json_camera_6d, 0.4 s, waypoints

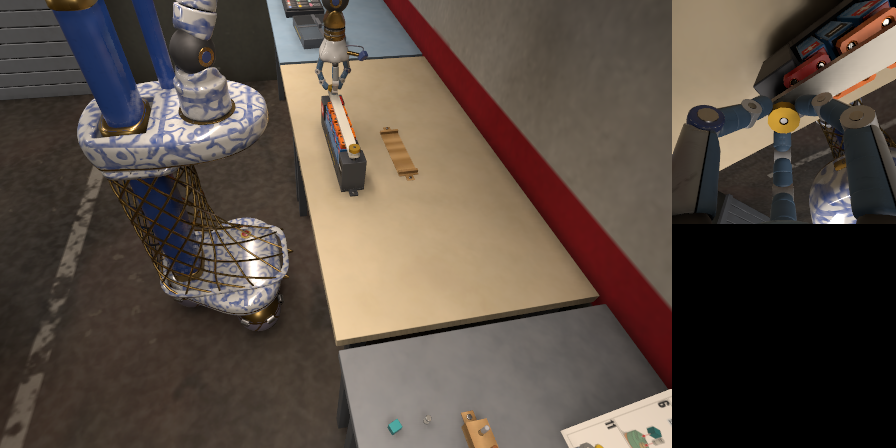R -8 -424 1194, -3 67 74, -81 42 -41, 27, tips 0 -21 146, 18 10 146, -21 10 147. Base. Camera 1607, 3 -66 -75
{"arm": {"position": [-0.008, -0.424, 1.194], "rotation": [0.589, 0.608, -0.532, -0.808, 0.423, -0.411], "gripper": 0.027, "thumb": [0.000, -0.021, 0.146], "index": [0.018, 0.010, 0.146], "middle": [-0.021, 0.010, 0.147]}, "base": [0.000, 0.000, 0.000]}

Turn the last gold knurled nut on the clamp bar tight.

{"arm": {"position": [-0.007, -0.425, 1.194], "rotation": [0.968, 0.201, -0.152, -0.251, 0.713, -0.655], "gripper": 0.040, "thumb": [0.000, -0.027, 0.146], "index": [0.024, 0.013, 0.146], "middle": [-0.026, 0.014, 0.146]}, "base": [0.000, 0.000, 0.000]}
